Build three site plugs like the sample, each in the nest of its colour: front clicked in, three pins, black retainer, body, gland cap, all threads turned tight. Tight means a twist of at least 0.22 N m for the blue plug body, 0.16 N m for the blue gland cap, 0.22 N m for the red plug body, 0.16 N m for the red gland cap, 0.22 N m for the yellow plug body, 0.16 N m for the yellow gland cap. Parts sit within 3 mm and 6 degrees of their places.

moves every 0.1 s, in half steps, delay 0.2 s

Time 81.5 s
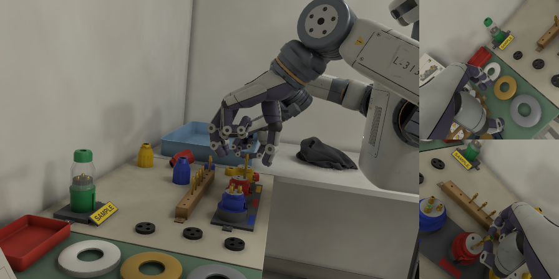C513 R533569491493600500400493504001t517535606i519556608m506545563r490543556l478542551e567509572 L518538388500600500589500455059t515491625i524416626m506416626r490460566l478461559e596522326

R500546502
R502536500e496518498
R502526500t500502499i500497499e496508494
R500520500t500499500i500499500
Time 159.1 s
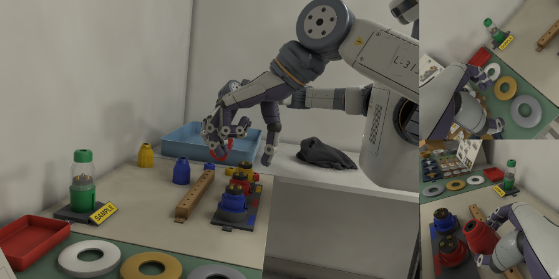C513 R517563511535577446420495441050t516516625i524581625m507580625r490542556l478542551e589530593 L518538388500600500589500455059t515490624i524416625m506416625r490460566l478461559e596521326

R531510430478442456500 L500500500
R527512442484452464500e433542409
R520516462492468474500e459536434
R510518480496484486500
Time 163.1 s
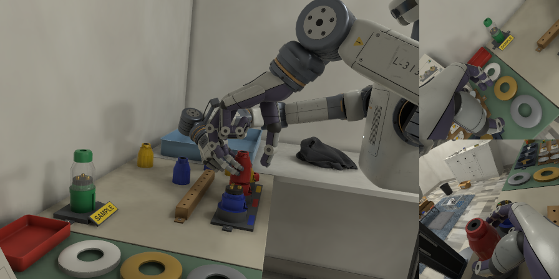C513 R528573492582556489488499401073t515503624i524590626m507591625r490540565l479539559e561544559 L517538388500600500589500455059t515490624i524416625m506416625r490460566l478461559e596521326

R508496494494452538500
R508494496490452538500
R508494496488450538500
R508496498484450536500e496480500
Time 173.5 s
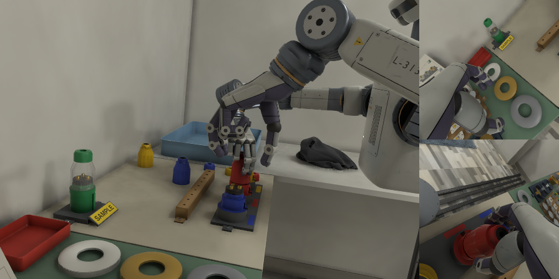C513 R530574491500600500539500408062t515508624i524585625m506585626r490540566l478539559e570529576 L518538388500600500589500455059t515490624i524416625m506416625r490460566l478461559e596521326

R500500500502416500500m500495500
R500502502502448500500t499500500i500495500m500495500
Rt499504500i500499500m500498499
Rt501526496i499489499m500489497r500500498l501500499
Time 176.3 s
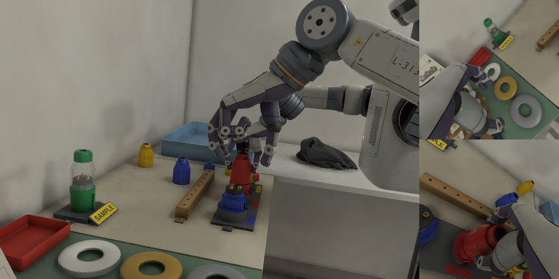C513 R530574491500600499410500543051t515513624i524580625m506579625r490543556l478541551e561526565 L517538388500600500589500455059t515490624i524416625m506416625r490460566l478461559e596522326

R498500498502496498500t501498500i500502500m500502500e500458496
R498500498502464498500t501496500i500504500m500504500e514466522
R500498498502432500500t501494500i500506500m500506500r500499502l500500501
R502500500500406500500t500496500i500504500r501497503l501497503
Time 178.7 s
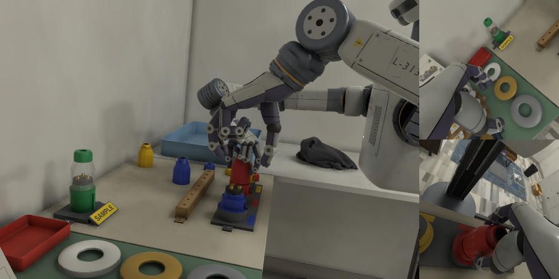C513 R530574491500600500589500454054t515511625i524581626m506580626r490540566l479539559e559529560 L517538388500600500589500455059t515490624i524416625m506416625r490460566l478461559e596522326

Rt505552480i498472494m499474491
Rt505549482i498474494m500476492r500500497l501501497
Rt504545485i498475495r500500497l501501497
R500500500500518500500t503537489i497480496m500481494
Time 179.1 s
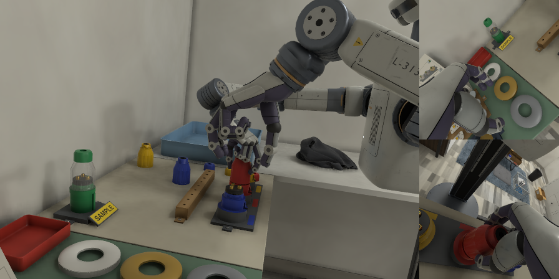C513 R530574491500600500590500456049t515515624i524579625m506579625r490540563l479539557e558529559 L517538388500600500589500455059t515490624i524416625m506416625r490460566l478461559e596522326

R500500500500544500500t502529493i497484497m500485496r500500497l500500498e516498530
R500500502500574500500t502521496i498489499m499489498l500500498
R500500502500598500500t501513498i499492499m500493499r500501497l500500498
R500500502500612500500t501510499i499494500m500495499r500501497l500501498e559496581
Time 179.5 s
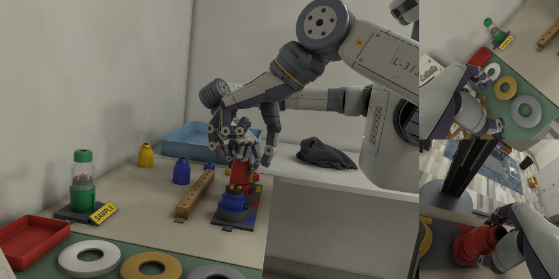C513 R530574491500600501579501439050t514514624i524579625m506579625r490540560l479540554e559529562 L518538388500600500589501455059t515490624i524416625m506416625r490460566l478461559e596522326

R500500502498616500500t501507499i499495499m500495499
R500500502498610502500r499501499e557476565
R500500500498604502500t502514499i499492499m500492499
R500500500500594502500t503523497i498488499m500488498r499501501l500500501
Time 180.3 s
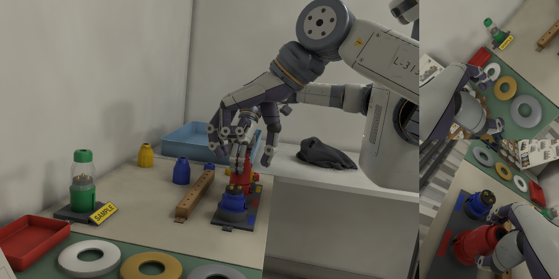C513 R530574491500600501450501413050t514514624i524579625m506579626r490542558l478541552e578523585 L517538388500600500589500455059t515490624i524416625m506416625r490460566l478461559e596521326

R502500498500596500500t504523496i498487498m500488497r500501499
R502500498502604500500t504518497i498490499m500490498
R502500498502612500500t504513498i498492499m500492498e433510429
R500500496502616500500t503510499i498493499m500494499r500500499e423504409
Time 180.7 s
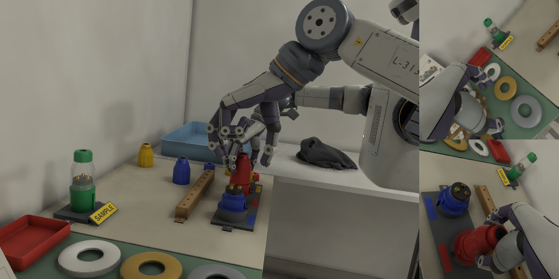C513 R530574491500600500408500460050t514514624i525579625m506579625r490543556l478542551e576527583 L517538388500600500589500455059t515490624i524416625m506416625r490460566l478461559e596521326

R502500496500614500500e427482403
R502500496502598500500t503516498i499491499m500492498e439450411 Le500500500
R502500498502574500500t502515498i499492499r500500501e457434428 Le500502500
R502500498502544498500t501505500i500497500m500497500r500500501e476446454
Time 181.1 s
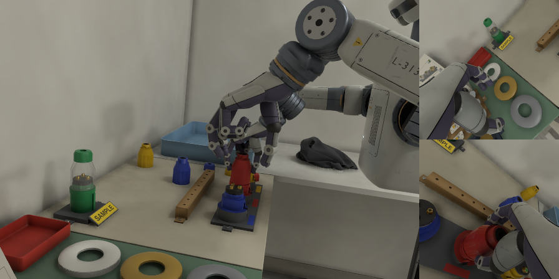C513 R530574491500600499404500529051t515513624i524580625m506579625r490543556l478542551e562527567 L517538388500600500589500455059t515490624i524416625m506416625r490460566l478461559e596522326

R500500498502516498500t500498500i500501500m500501500r500501500e490458476
R500500498502480498500t501496500i500503500m500503500r500500499e506464506
R502500498502448498500t501495500i500505500m500505500
R502500500500418498500
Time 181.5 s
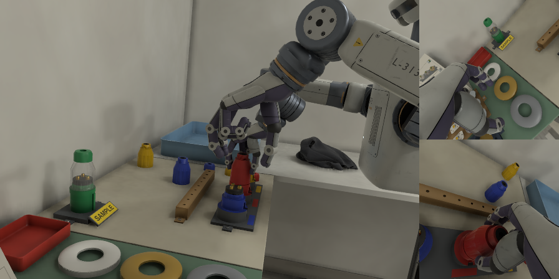C513 R530574491500600500419500559054t514512624i524581625m505581626r490543556l478542551e557516558 L517538388500600500589500455059t515490624i524416625m506416625r490460566l478461559e596522326

R502500502500396500500t500497500i500502500r500500501
R500498504500384500500t500499500m501501500r500497503l500500503
R500498502500384500500r500498506l501498505
R500498500498394502500t500501500r500499504l501497504
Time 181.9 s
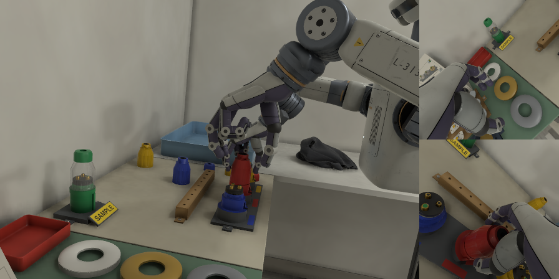C513 R530575490501600501401501513062t515508624i524585625m505585626r490543556l478542551e564513569 L517538388500600501589501455059t515490624i524416625m506416625r490460566l478461559e596522326

R500500500498406502500r500500503l501498504
R498500502498414500500r500500502l500500502e528490522
R496500502500418500500l500500502
R496498500498422500500r500500502l500500502
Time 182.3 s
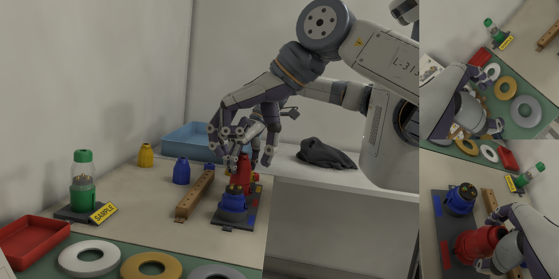C513 R531575491500600501419501442062t515508624i524585625m506585626r490541561l479539556e576514583 L518538388500600500589501455059t515490624i524416625m506416625r490460566l478461559e596522326

R498500500498422500500r500500502e494534498
R498500500500416500500r500500502e482570490
R500502500500410500500r500500502l501500501e474590478
R500502500500402500500
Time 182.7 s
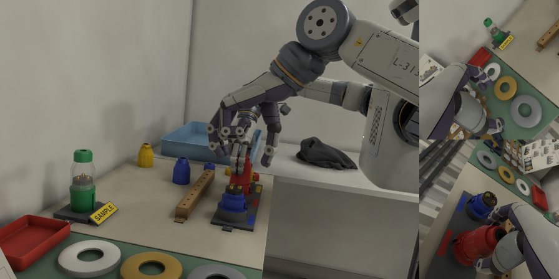C513 R530574491500600501469501405061t515508624i524585625m506585626r490541564l478539559e577515584 L518538388500600500589500455059t515490624i524416625m506416625r490460566l478461559e596522326

R500500500500392500500
R500500500500384500500
R500500498500382500500t500503500i500498500m500497500e437504415
R500500498502396500500t500505500i500495500m500495500
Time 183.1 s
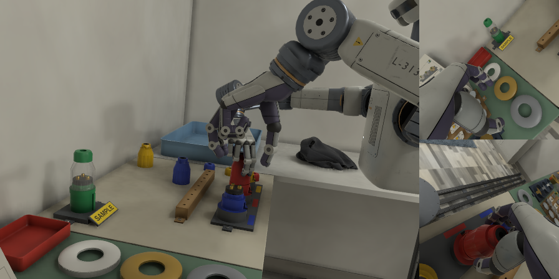C513 R530574491500600500529500404061t515508624i524585625m506585626r490541566l479539560e570529576 L517538388500600500589500455059t515490624i524416625m506416625r490460566l478461559e596522326

R500500500502420500500t500505500i500495500m500495500
R500500502502448500500t500505500i500495500m500494500
Rt500503500i500499500m500498499
Rt501525496i499489499m500489497r500500498l500500498
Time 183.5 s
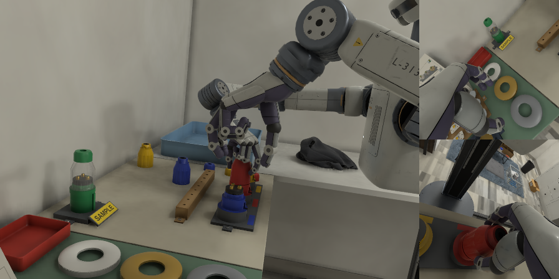C513 R530574491501600500587499451054t515511624i524581625m506581626r490541566l479539560e559530561 L517539388500600500589500455059t515490624i524416625m506416625r490460566l478461559e596522326

Rt503544487i498479496m499479493r500500497
Rt505553479i497473493m499474490l500500497
R500500498500506500500t504550480m499474491r500500497
R500500498500530500500t504549481i498473493m500473491r500500497l501501497
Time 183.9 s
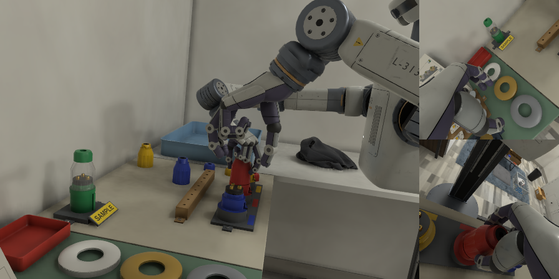C513 R530574491500600500590500456050t516515624i524579625m506580625r490541564l479539558e558530559 L517538388500600500589500455059t515490624i524416625m506416625r490460566l478461559e596522326

R500500498500558502500t503543485i498477495m500477493e526502544
R500500498500588502500t502535490i498481496m501481495r500500497l501501498e543496570
R500500500498606500500t501527494i498486498m500485497l500500498
R500500500498614500500t500519497i499490499m500490498r500501497l500500498
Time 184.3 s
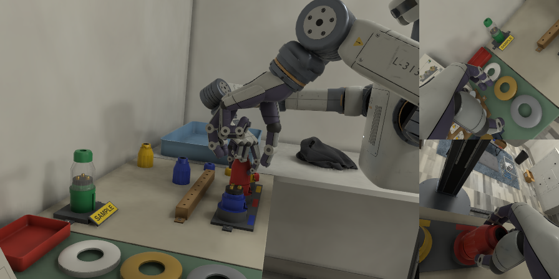C513 R530574491500600501574501433049t516515624i524579625m506579625r490541560l479540555e560530563 L517538388500600500589501455059t515490624i524416625m506416625r490460566l478461559e596522326

R500500500498614500500t499513498i499493499m500492499l500500498e563480575
R500500500498606500500t499510499i499495500m500494499r500501498l500501498
R500500500498598500500t500509499
R500500498498592500500t502516498i499492499m500491498r499501499
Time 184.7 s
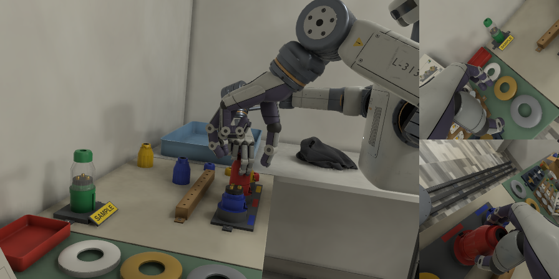C513 R530574491500600501505501400051t514513624i524579625m506580625r490541558l479540552e572528579 L518538388500600500589500455059t515490624i524416625m506416625r490460566l478461559e596522326

R500500498498586500500t503527495i498487498m500486497r499501500e518484516 Le500498500
R500500498500584500500t504540489i498480496m499479494l500500501e506518504 Le500496500
R500500500500588500500t505542488i498480496m499479494l500501500
R500500500500594500500t505541488r500501499
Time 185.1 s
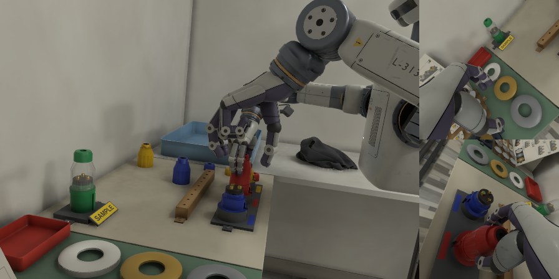C513 R530575491500600500445500416050t514513624i524578625m507579625r490542557l479541551e578523585 L517538388500600500589500455059t515490624i524416625m506416625r490460566l478461559e596522326

R500500498500602500500t505537490i498482497m500480495
R500500498500610500500t505532492i498484497m500483496l500500499
R498500498500616500500t505525495i498488498m500487497
R498500500500618498500t507518498i498491499m499489498e425502403
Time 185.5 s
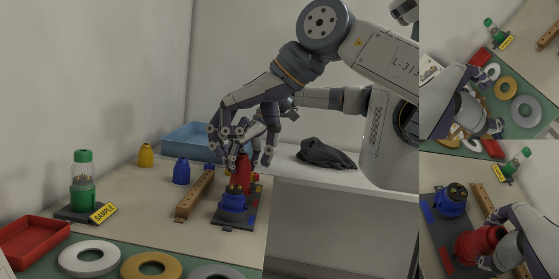C513 R530575491500600500405500469049t512514624i525578625m507580626r490543556l478542551e574527582 L517538388500600500589500455059t515490624i524416625m506416625r490460566l478461559e596522326

R500500500500610498500t509514499i498494499m499491498e431464401
R500500500502590498500t512511499i498495499m499492498e445440418
R502500504504562498500t511508500i497496500m499493499e467446442 Le502500500
Rt509512499i498495499m499490498r500500501l501500501
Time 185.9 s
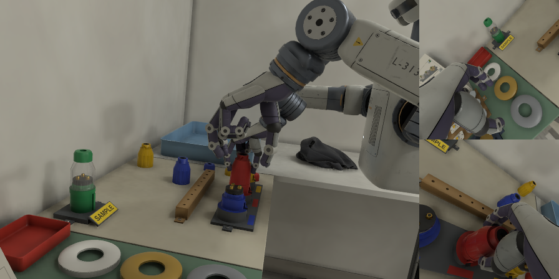C513 R530575490499600498407500535050t508514624i526578625m507581626r490543556l478542551e561526565 L517538388500600500589500455059t515490624i524416625m506416625r490460566l478461559e596522326

R502500504502512500500t508521497i497490499m498486497l501499501
Rt509533492i497483497m499481495
Rt509540489i497480496m499478494
R502500500500504498500t509538489i497482496m499480494
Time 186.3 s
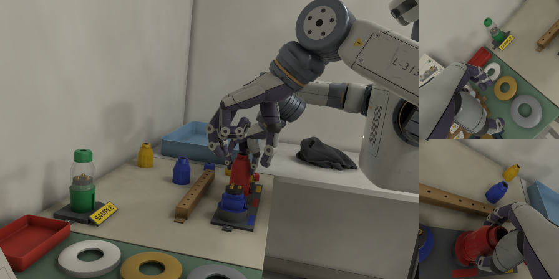C513 R530575490499600500419499559051t513513624i525578625m506580626r490543557l478541552e557519558 L517539388500600500589500455059t515490624i524416625m506416625r490460566l478461559e596522326

R502500500500516498500t509536491r500500499l500501499e494484488
R502502500500528498500t510531493i496485497m499483495e488474472
R502502502502536500500t511525495i496488498m499486496e488468468 Le500496500
R504502502500536500500t513519497i496491499m499489498e490472472
R504502502500526498500t510515498i497494499m499491498
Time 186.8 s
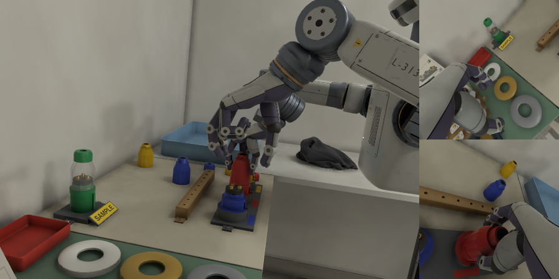C513 R530575490499600500424500565049t511514624i525577625m506580626r490543556l478542551e556516556 L517539388500600500589500455059t515490624i524416625m506416625r490460566l478461559e596522326

R504500502t507511499i498495500m499492499
Rt506512499i498494499m499490498
Rt507519497i498491498m499487497
Rt507528494i497486497m499483495
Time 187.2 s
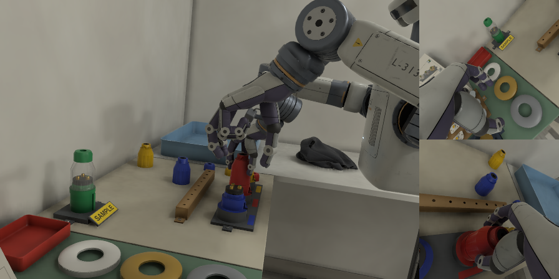C513 R530575490499600500435499576050t514514624i524578625m507581626r490543556l478542551e555513552 L517539388500600500589500455059t515490624i524416625m506416625r490460566l478461559e596522326

Rt503514498i498493499m499492498e500492498
Rt500499500i500500501m500501500
Rt500497500i500503500m500503500e500486496
Rt500495500i500504500m500504500
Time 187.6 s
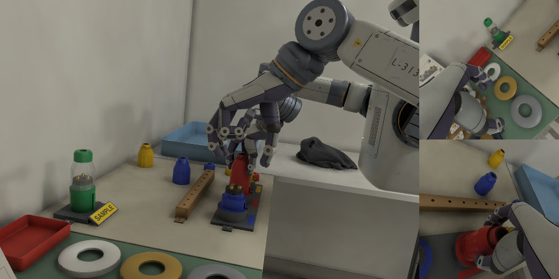C513 R530575490499600500435500576050t515514624i524578625m507580626r490543556l478542551e555512552 L517539388500600500589500455059t515490624i524416625m506416625r490460566l478461559e596522326

Rt500492500i500509500m500508500r500499502l500499501
R500500500500502500500i499509500m500506500r500498504l501497503
Rt500496500i499505500m500503500l500499504
Rt500499500r500499506l500499503
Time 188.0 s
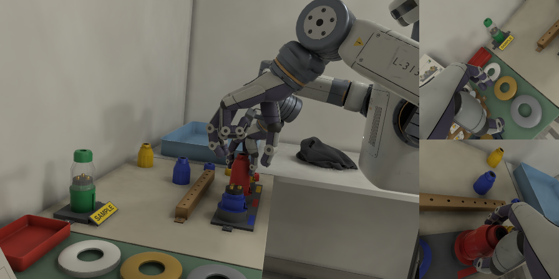C513 R530575491500600500436500577064t515507624i524586626m507587626r490542557l478541551e555510551 L518538388500600500589501455059t515490624i524416625m506416625r490460566l478461559e596522326

Rt500501500i500499500l501499505
Rr500500504e500486496
R500486500r500500502l501499504e504462494
R500462500r500500502e510436492
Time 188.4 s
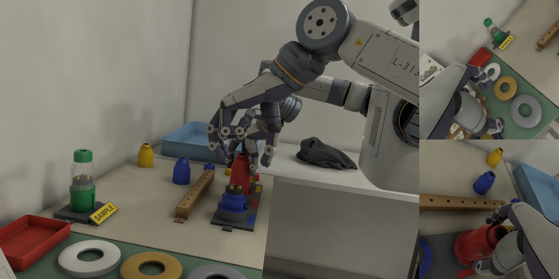C513 R530575491499600500437500577068t515505624i524589625m507589626r490541563l478540556e555511551 L518538388500600500589500455059t515490624i524416625m506416625r490460566l478461559e596522326

R494436504500494500500t500496500i500504500m499504500e522416500
R484420512500484500500e534414516
R464424528500466500500e544438546
R442440545500444500500e551472580
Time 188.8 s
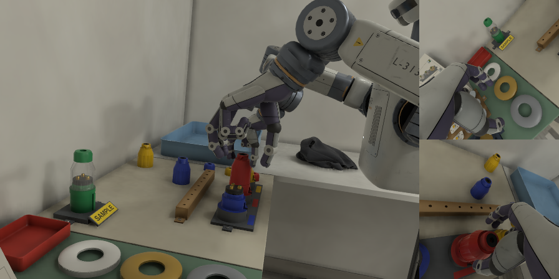C513 R529566491499600500434499576071t515504624i524590626m506590626r490541566l479539559e557499550 L517539388500600500589500455059t515490624i524416625m506416625r490460566l478461559e596522326

R423466559500426500500e555516604
R415490567500418500500
R411506569500416500500
R411514569500414502500
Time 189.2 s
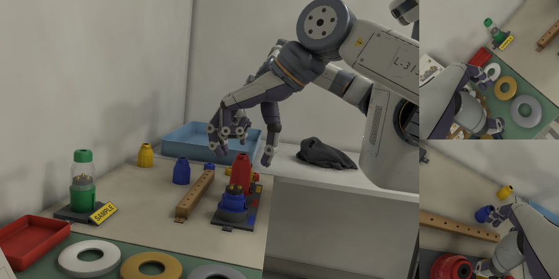C513 R517555500500600500410500543075t515502624i524592626m506592626r490541566l479539559e566492564 L518538388500600500589501455059t515490624i524416625m506416625r490460566l478461559e596521326

R417522565500418502500
R421528561500424502500e524544536
R426536555500432502500
R434552549500440502500
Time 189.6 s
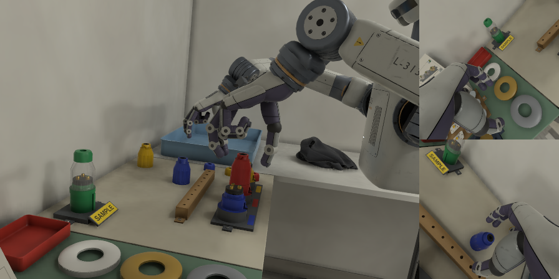C513 R500558514501600500401501486075t515502624i524592626m506592626r490541566l479539559e576503581 L518538388500600500589501455059t515490624i524416625m506416625r490460566l478461559e596522326

R446566542498450502500
R466564528500466502500
R484550514500482502500
R496526504
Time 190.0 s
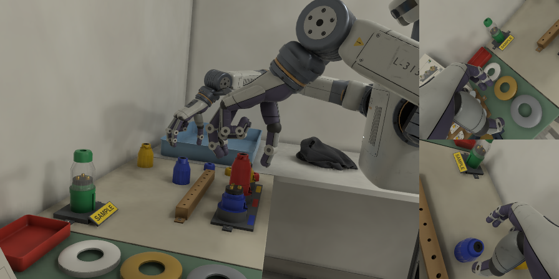C513 R487569523500600500414500449075t515502624i524592626m506592626r490541566l479539559e576513582 L517538388500600500589500455059t515490624i524416625m506416625r490460566l478461559e596522326

hold
hold
hold
R500516500t500505500i500496500m500495500
R500532500
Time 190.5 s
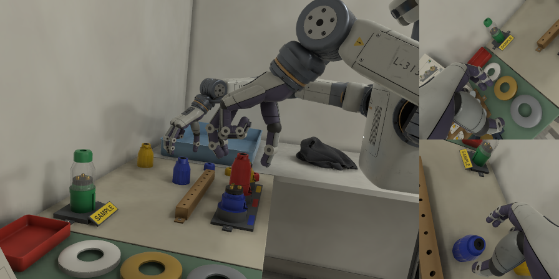C513 R486573524500600500417500445075t515502624i524592626m506592626r490541566l479539559e575518582 L518538388500600500589500455059t515490624i524416625m506416625r490460566l478461559e596522326

R502546500t500505500i500496500e494514496
R500548500i500499500
R502550500t501513500i500494500m500494499r500500499l500501499
R502548500t501505500i500497500m500497499r500499500l500501500
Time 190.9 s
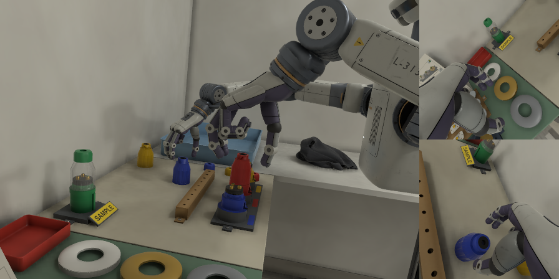C513 R486579524500600500417500445067t515506624i524588625m506588626r490541566l479539559e575520582 L518538388500600500589500455059t515490624i524416625m506416625r490460566l478461559e596522326

R500540500t501516499i499491500m500491499r500500498l500501498
R500532500t500498500i500495500m501495500r500500501l500500501
R500518500i500495500m501499501
R502514500t500510499m500497500r500500501l501500500
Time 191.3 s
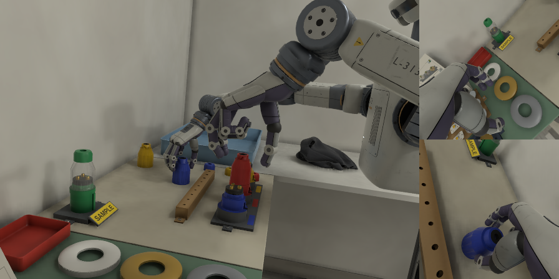C513 R487587524500600500417500445055t515514624i524584626m506584625r490540565l479539559e574524581 L518538388500600500589500455059t515490624i524416625m506416625r490460566l478461559e596522326

Rt502525495i499492499m500492498r500500497l500500497
Rt503535491i499487498m499486496l501500497
Rt503532492i499486498r500500497
Rt503532492i499483498m500483496r500500497l501501498
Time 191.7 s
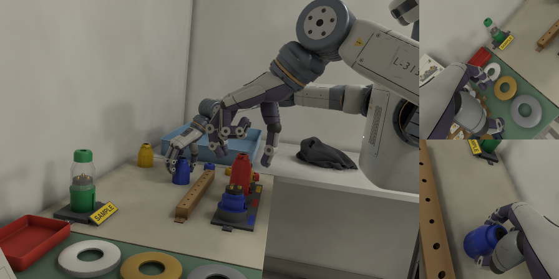C513 R486591524500600500417500445051t515515624i524582626m506581625r490540565l479539558e574525581 L518538388500600500589500455059t515490624i524416625m506416625r490460566l478461559e596522326

Rl500500498
Rr500500497l500500498
Rr500500497l500500498
hold
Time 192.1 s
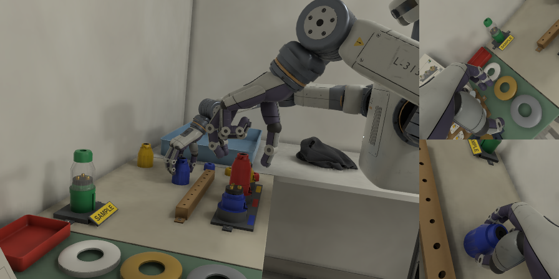C513 R487591524500600500417500445050t515516624i524582625m506581625r490540561l479540555e574525581 L518538388500600500589500455059t515490624i524416625m506416625r490460566l478461559e596522326

Rr500501497l500501498
R500490500
R500466500
R502436494500494500500r499501499l500501499e502470504
